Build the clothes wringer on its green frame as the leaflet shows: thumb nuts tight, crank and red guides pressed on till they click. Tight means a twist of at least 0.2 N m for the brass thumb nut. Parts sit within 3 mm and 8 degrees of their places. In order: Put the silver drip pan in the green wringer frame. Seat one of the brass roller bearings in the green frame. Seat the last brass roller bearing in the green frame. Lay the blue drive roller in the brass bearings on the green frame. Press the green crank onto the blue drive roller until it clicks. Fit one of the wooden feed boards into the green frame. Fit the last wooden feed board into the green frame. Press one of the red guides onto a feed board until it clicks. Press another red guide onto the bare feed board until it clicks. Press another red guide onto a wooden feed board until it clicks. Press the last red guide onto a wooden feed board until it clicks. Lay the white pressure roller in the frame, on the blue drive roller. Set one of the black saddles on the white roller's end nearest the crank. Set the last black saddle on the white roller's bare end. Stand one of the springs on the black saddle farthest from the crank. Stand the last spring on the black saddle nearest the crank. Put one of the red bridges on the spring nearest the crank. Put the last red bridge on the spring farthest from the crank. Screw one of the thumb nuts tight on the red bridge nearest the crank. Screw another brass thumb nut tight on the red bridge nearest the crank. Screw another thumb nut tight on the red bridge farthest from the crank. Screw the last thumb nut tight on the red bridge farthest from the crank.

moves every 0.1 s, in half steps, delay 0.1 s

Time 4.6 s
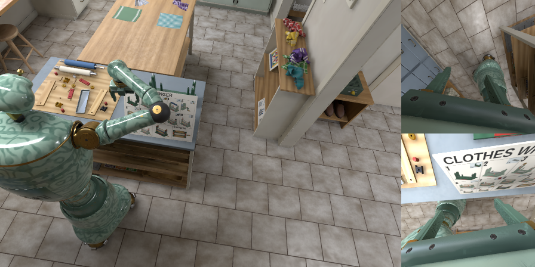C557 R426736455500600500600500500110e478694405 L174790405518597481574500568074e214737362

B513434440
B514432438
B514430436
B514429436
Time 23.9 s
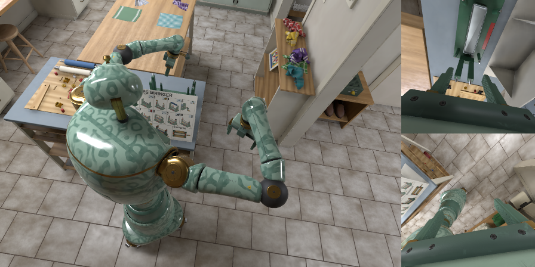C557 R562703383500600501580501441110e572664311 L469740520473596504488501401048e423682482

L379526503502502507500
L369528502501504509500
L370530500499504508500
L372530498499502508500
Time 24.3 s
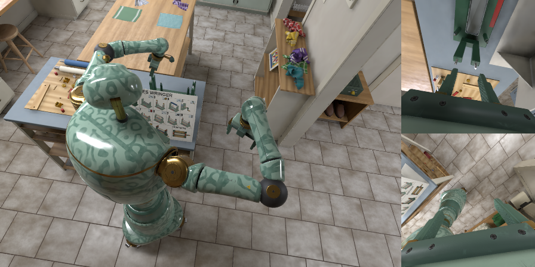C557 R561703383500600501580501440110e572664311 L445745521469595506485501401045e401684485

L370528498501502509500
L370528498501504509500
L371528496501504509500
L372528492501502509500
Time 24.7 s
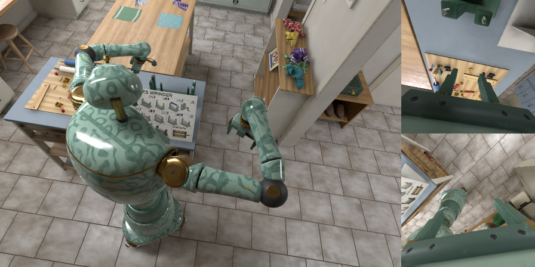C557 R561703383500600501580501440110e572664311 L414752521463592508483501402045e374687479

L373528490501502509500
L373528488501502509500
L375528484502504507500
L374530480502504507500
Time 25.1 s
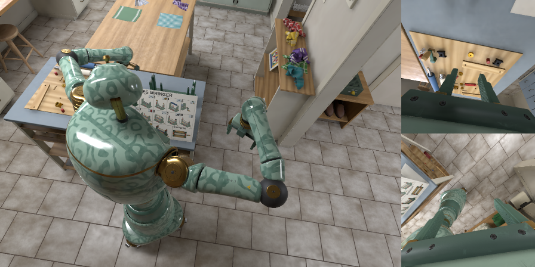C557 R561703383500600501580501440110e572664311 L390758519458590509481501402045e360687472

L375528476501502509500
L376528472501502509500
L377528471501504509500
L378528469502502507500
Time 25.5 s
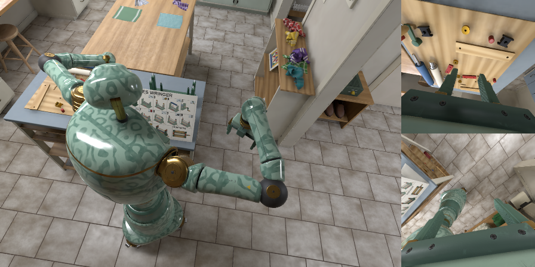C557 R561703383500600501580501440110e572664311 L363764514453588511479501402045e346685461

L379528465502502507500
L380528461501504509500
L381528459501504509500e467484453
L382528455502502507500
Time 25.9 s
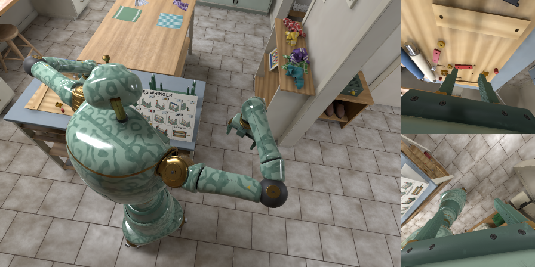C557 R561703383500600501580501440110e572664311 L334771505447584514476501403045e335680448

L385530454502502507500
L385534454501502509500
L388536455502502507500
L407538461500502506500
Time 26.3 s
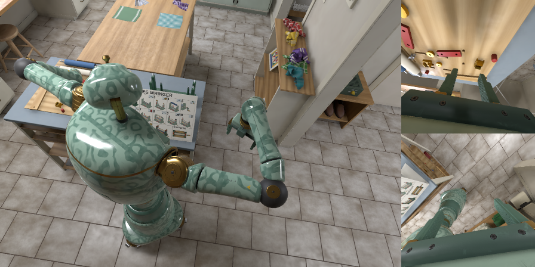C557 R561703383500600501580501440110e572664311 L312778497443581515475501403045e332678443

L430538471501502504500
L457532482501502504500
L476526490
L491514495
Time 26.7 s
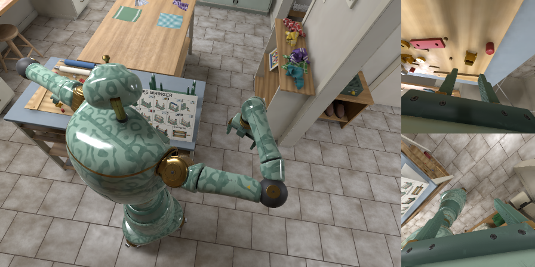C557 R561703383500600501580501440110e572664311 L299785491441579516473500404045e333679444

hold
hold
L500500500
L499502502
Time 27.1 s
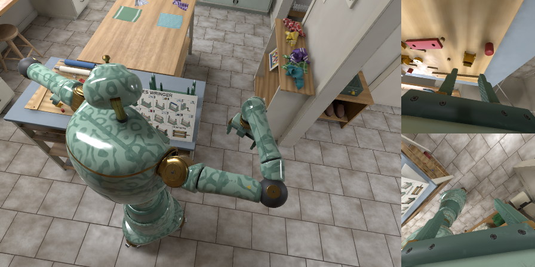C557 R561703383500600501580501440110e572664311 L298786491441579516473500404045e334680446

L499512504
L498524506
L499538504500502500500
L499544502
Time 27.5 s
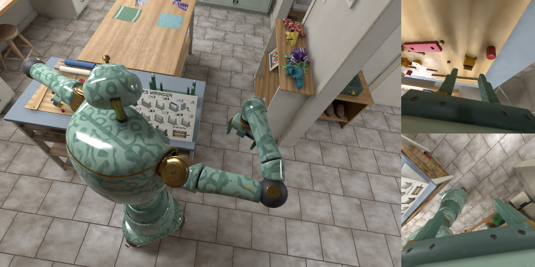C557 R561703383500600501580501440110e572664311 L298790492441579517473500404045e335682448

L500540500
L501530498
L501520498
L500510500
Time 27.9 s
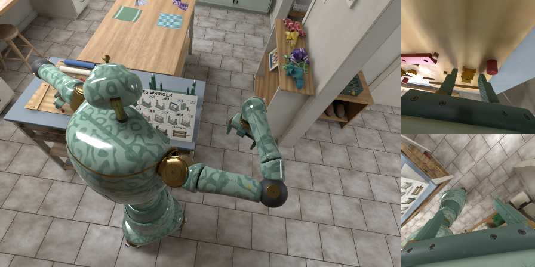C557 R561703383500600501580501440110e572664311 L298798492441579517472500404045e341688455

L500504500
hold
L501500498
hold
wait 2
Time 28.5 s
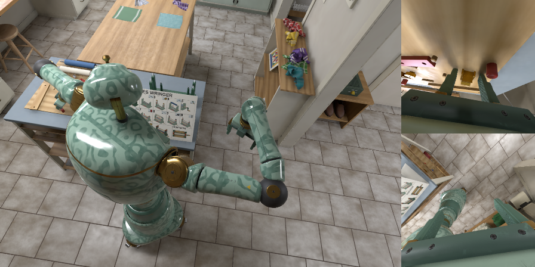C557 R561703383500600501580501440110e572664311 L298799492441579517472500404045e341689455

hold
L498500499
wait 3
L500500500500500500460
L500500500500500500460
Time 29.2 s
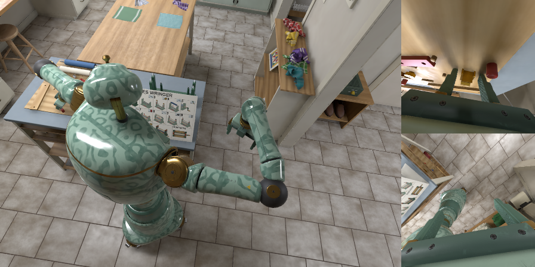C557 R561703383500600501580501440110e572664311 L298799492441579517472500404040e341689455

L501500498500500500472
hold
L502484501
L507454504
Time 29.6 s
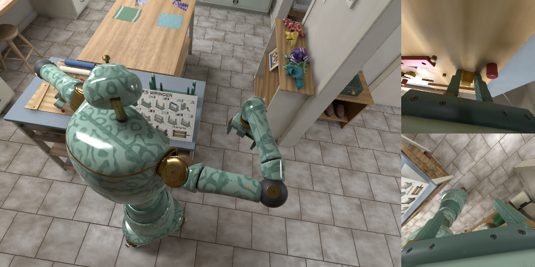C557 R561703383500600501580501440110e572664311 L298799492441579517472500404028e341689455

L527428515502500501500
L558420534
R501500498 L587426549
L601438558
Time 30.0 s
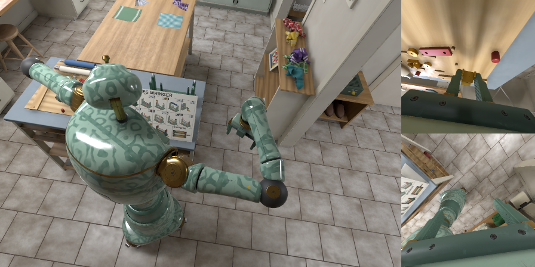C557 R561703382500600501580501440110e572664311 L309783498441579517473501404028e335680447

L606446562
L609452561
L612452557
L613452554
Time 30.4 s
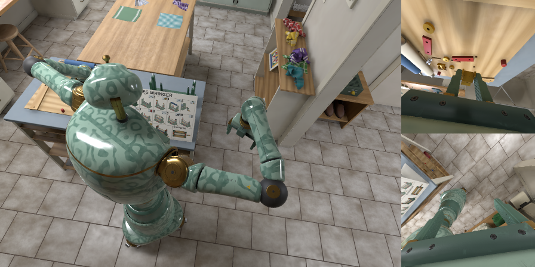C557 R561703383500600501580501440110e572664311 L332772510441579517473501404028e338682452

L615452548
L617452540
L617450534501500503500
L617452528
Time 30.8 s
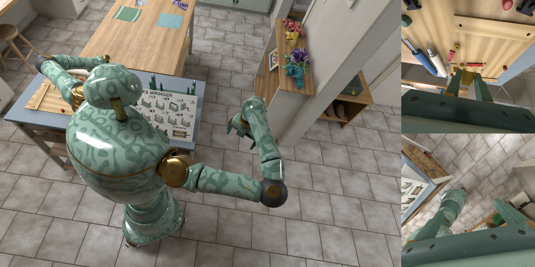C557 R561703383500600501580501440110e572664311 L356762519441579517473501404028e346686461

L620452520
L622450512
L622450506e568502549
L621452497e576492550
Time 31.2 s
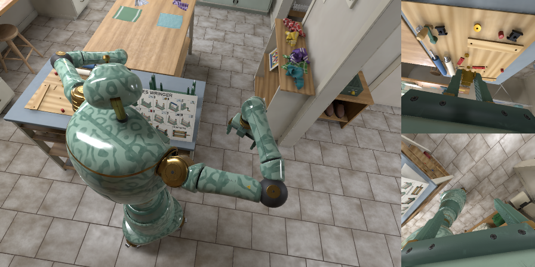C557 R561703383500600501580501440110e572664311 L382752522441579518472501404028e359688471

L621450491e579482547
L619452484e583480542
L619452478
L619454471
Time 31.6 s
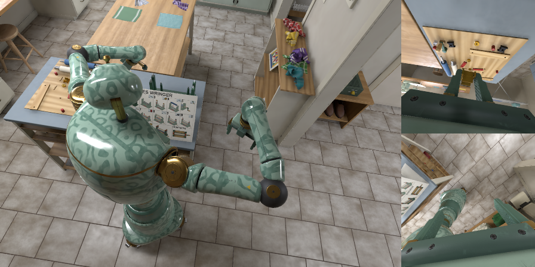C557 R561703383500600501580501440110e572665311 L405743520441578518472501404028e371685478

L617454464498500499500e601446526
Re500500500 L616454460e604434517
Re500500500 L615454457e607434507
L614458453e613438497
